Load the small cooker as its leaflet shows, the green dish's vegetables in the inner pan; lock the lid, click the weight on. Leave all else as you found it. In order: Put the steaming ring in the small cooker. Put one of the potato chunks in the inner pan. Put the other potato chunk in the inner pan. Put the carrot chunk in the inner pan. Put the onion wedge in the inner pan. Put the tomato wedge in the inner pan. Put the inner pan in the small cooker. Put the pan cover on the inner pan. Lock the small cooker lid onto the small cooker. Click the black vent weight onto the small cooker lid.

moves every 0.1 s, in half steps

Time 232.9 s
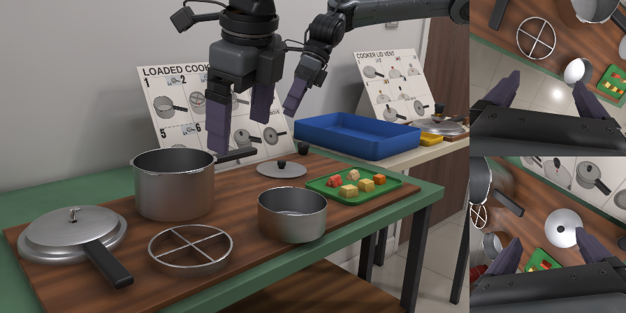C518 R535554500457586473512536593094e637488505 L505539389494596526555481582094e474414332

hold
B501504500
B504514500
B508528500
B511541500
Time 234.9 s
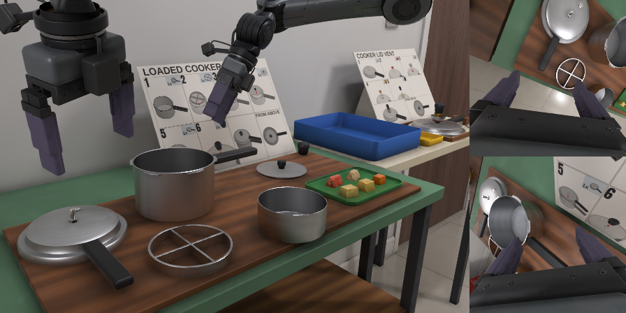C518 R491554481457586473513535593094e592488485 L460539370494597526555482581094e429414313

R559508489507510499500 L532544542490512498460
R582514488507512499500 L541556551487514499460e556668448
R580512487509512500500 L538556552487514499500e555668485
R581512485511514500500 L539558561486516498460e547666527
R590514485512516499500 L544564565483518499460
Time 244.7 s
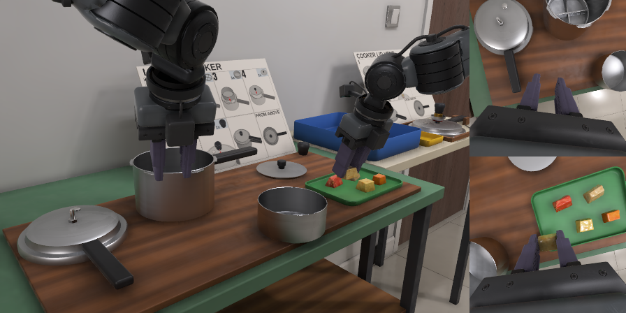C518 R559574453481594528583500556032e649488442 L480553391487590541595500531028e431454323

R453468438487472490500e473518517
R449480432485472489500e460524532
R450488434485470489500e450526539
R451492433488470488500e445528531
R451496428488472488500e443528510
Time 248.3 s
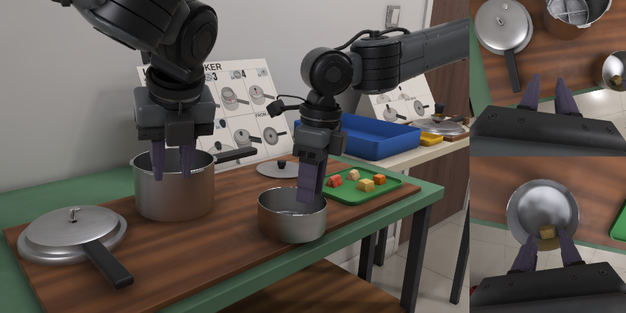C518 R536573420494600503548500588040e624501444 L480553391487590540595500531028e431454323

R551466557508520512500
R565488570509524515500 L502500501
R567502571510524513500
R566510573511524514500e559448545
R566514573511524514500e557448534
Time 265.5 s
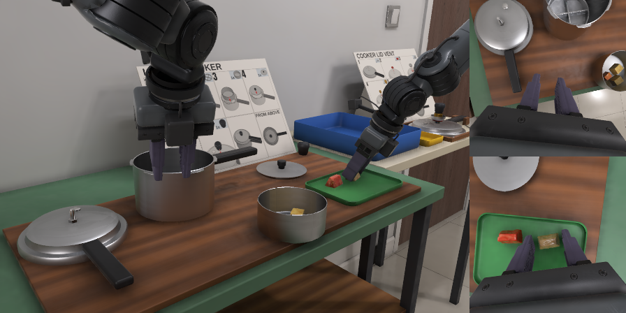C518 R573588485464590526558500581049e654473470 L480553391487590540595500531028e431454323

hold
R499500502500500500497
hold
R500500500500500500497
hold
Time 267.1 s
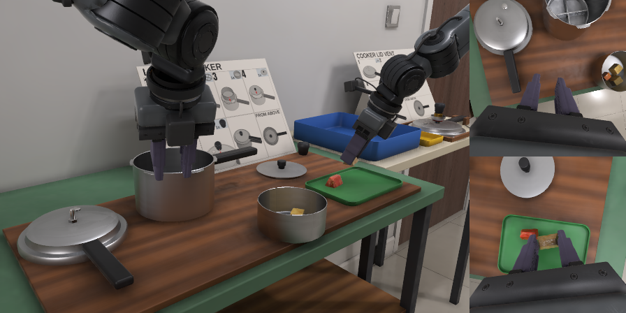C518 R567576478464590524554499584036e657468472 L480553391487590541595500531028e431454323

R433462425498490499500e489532475
R430474421498490499500
R431484419498490499500
R428490420498490499500
R426494420501490498500
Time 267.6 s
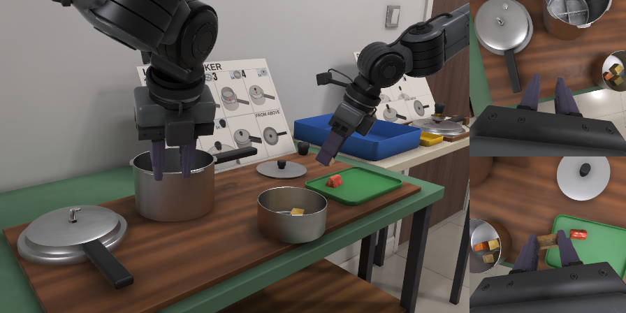C518 R548570456463591519546500589036e650481464 L480553391487590540595500531028e431454323

R426496420501490498500
R429498419498490499500
R429500419498490499500e427550483
R429504419499490497500e409544508
R431506424501490498500e401536522
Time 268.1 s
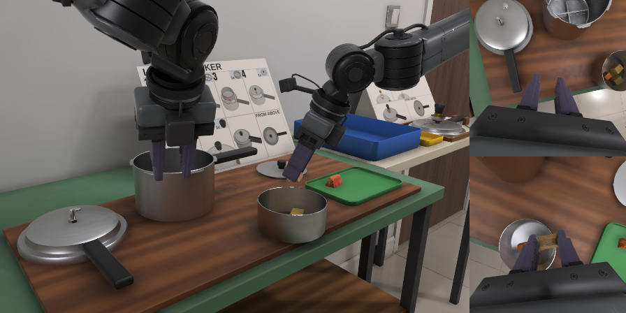C518 R530570436463592515538500592036e630496459 L480553391487591540595500531028e431454323

R444506438500492500500e412524522
R461504454498494499500e436514516
R482502477
hold
hold
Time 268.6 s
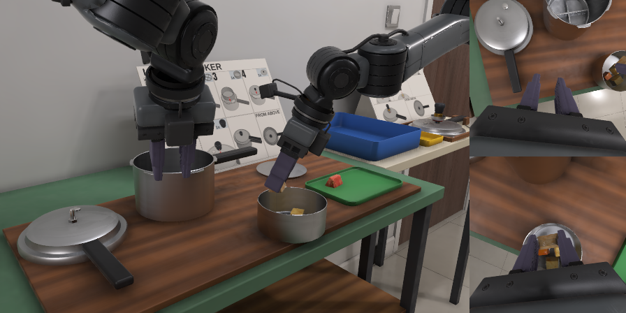C518 R521571425463592513534500594036e616499462 L480553391487590540595500531028e431454322

hold
R498524499
R500550500
R500560500
R500560500
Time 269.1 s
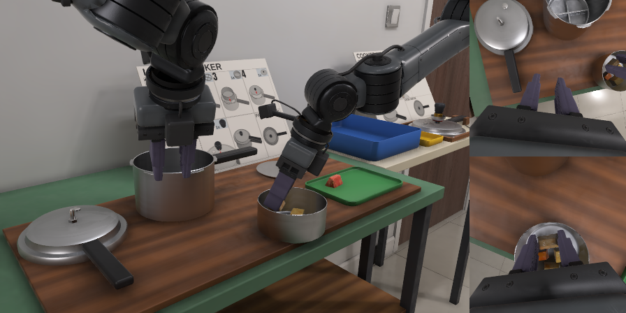C518 R521582425463592513534500594036e615500459 L480553391487590540595500531028e431454322

R500548500
R500534500500500500508
R502518501
hold
R500500500
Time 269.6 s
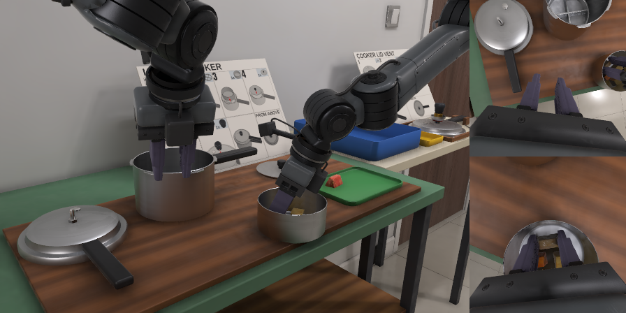C518 R521588425463592513534500594041e614501456 L480553391487590540595500531028e431454322

hold
hold
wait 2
R500472500
R500442500500500500507
R503428503e513490521
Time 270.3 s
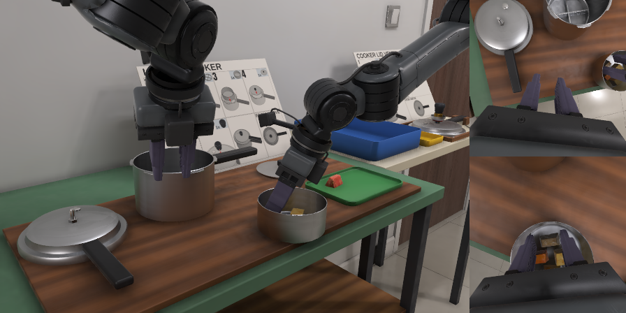C518 R521584425463592513534500594044e615501459 L480553390487590540595500531028e431454322

R509426510500502500500e516488524
R529442533502510501500e529480533
R550464559502514501500
R563488571502516501500
R566502575501518503500
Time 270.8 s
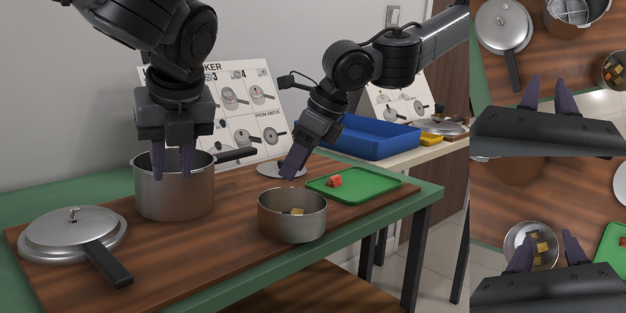C518 R531569437463591517542500591051e626494467 L480553391487590541595500531028e431454322

R566510575501518503500
R566512575502516501500
R566514575502516501500
R566514575501516503500
R566514575501516503500
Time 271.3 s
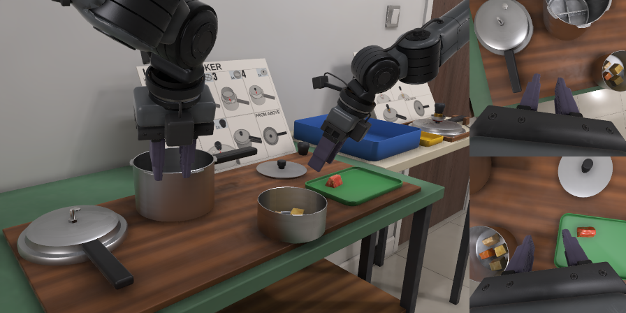C518 R549572457465591524556500583051e642481474 L480553391487590541595500531028e431454322

R565512572502516501500
R554508561502514501500
R539506546500510500500
R522502525
hold
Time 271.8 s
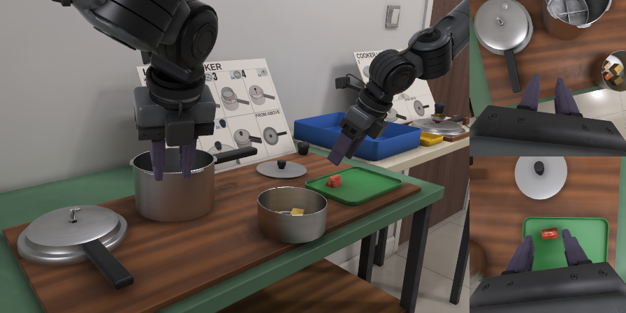C518 R561574472467590528565500576051e649472478 L480553391487590541595500531028e431454322

R500500500
hold
R499504502
R497522503
R493540506
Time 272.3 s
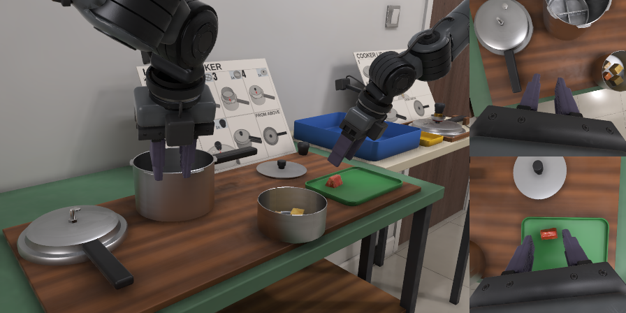C518 R561576472467590528565500576051e648473478 L480553391487590540595500531028e431454323

R491544505
R493542506
R493538506
R493532506500500500497
R497518503
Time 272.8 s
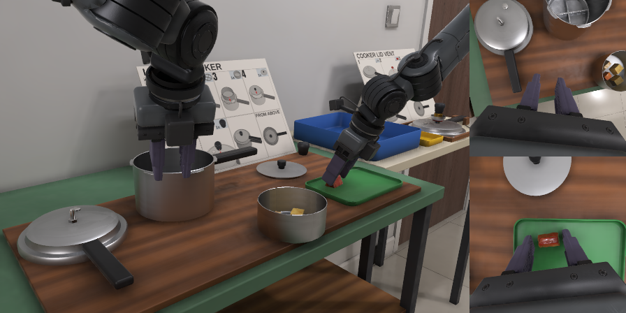C518 R559587474467590528565500576051e643479475 L480553391487590540595500531028e431454323

R499508502
hold
R500500500500500500497
hold
R500500500500500500497
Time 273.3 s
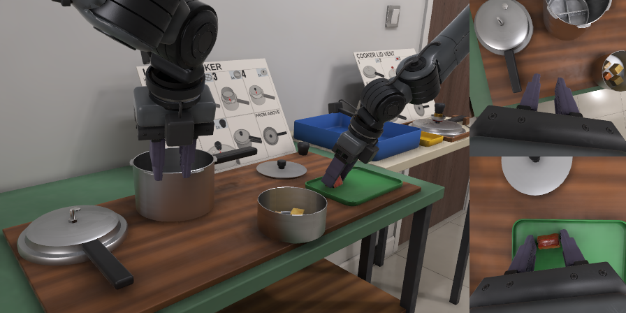C518 R559588474467590528565500576045e643480475 L480553391487590540595500531028e431454323

hold
R500500500500500500497
hold
R500500500500500500497
hold
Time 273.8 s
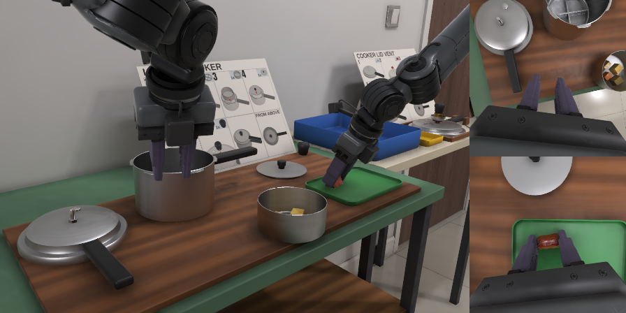C518 R559588474467590528565500576038e643480475 L480553391487590540595500531028e431454323

R500496500
R499472497500502500497
R495446491
R483436473501504503500
R470438454501508503500
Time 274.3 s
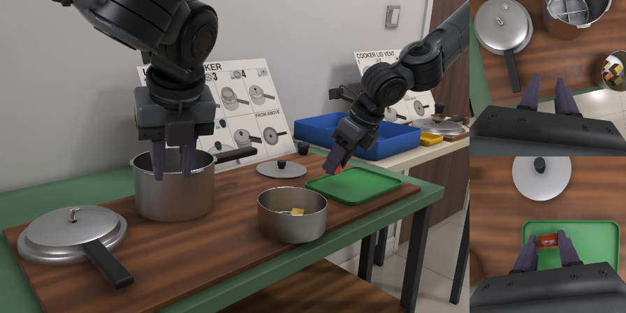C518 R557578472467590529566500575036e645477476 L480553391487590541595500531028e431454323

R459452434502508501500
R452468424502508501500
R450482419502510501500
R449490421502510501500
R449494421502508501500e426566439
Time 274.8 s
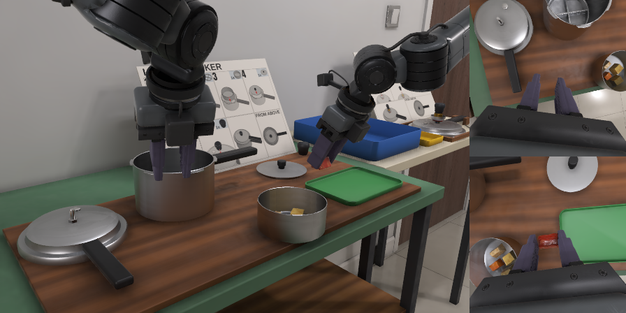C518 R545570451469589533572500569036e634491466 L480553391487591540595500531028e431454323

R449498421502508501500
R450504419502508501500
R450506424502508501500
R460506437502508501500
R471504452502506501500
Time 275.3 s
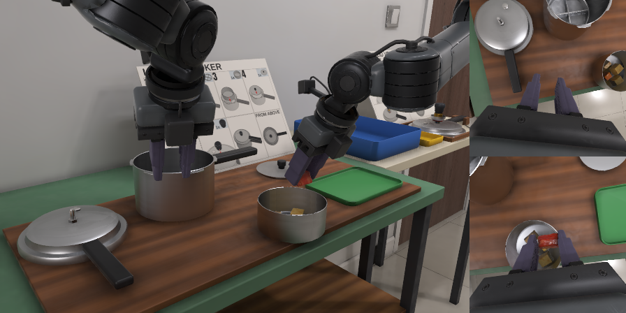C518 R532571430470588536577500564036e614503447 L480553390487591540595500531028e431454323

R484502476
R494502493
hold
hold
R500528500
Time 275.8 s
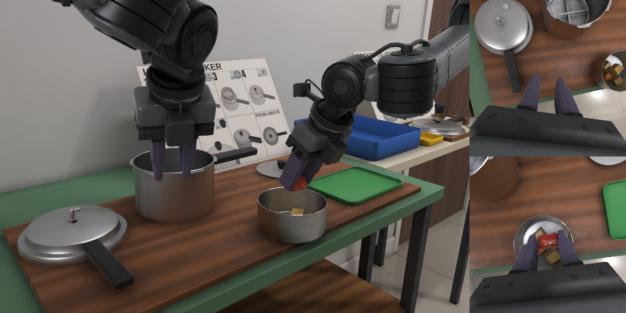C518 R530571427471588537578500563036e611505443 L480553391487590540595500531028e431454323

R500556500
R502558501
R502542501500500500508
R500522500
R500508500
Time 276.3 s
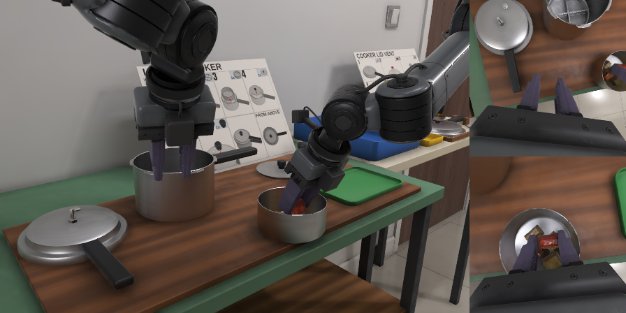C518 R530583427471588537578500563036e612504442 L480553391487590540595500531028e431454323

hold
hold
hold
hold
hold
R500472500 L518508519493508497500
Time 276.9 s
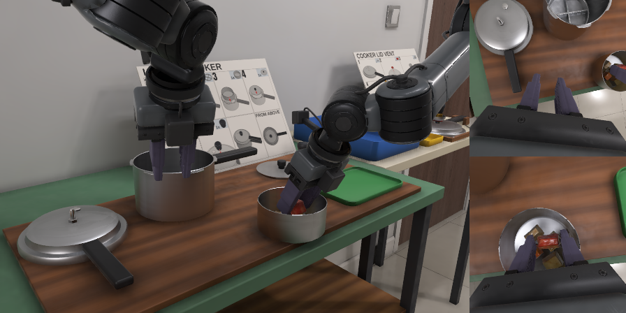C518 R530583427471588537578500563044e612504442 L481554391488591540595500530028e431454323

R498444504 L537514536486516496500
R499440522 L543516545486518496500
R504450537 L546518544485518495500
R504460545 L544518543484518497500
R503478563502502501500 L542518543483518499500
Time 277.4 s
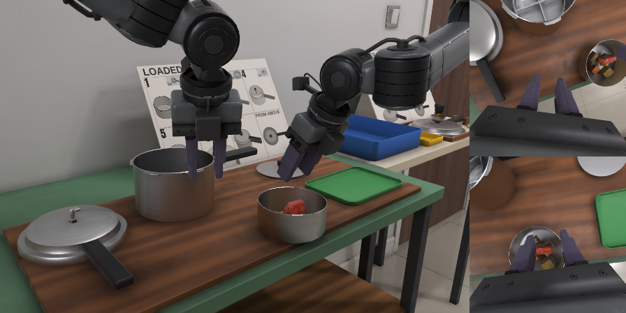C518 R530569435470588537578500563044e613503449 L493558403496596528599500513028e430463338

R504492571 L542518543483518499500
R508500582 L547520547481520498500
R506504590 L553524554478522499500e553568619
R508508597501502503500 L557524560476522500500
R509508600 L557522560476524500500e570542633
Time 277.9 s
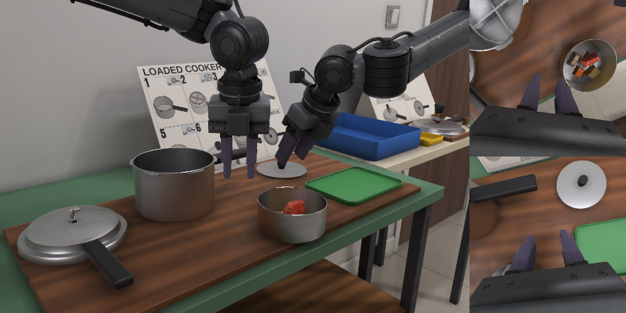C518 R531569457471588538579500561044e624497462 L505564416500599513600500495028e441480367

R509510598 L551520548479522502500e559516624
R507510599502500501500 L540516539483518504500e545498607
R506510596 L524510526488510501500e530492570
R506508596 L509504508496504500500e511496529
R506508586499500502500
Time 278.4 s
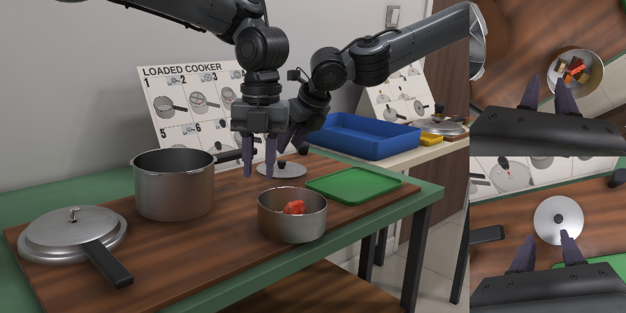C518 R533572487470587540579499561044e633491465 L514567425500600500598500482028e451481390

R504504570
R503502543
R501500518
R501500503500502500500
R501500498 L500500500
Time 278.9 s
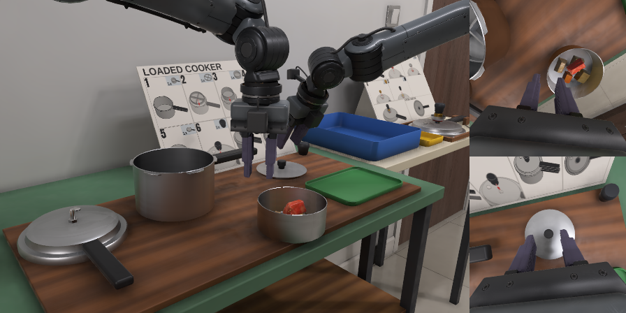C518 R534572495470587540580500560044e634490467 L514567425500600500598500482028e451481390

hold
hold
hold
L500518500
L498536499
L499540497
